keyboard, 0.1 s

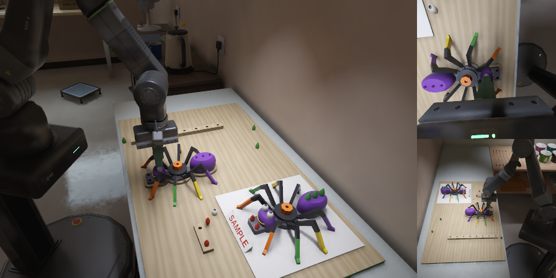R -131 508 604, 0 100 0, -94 0 -33, 0. Base. Camera 1399, 1 57 82, 100 -2 0

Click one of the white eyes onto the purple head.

> f3
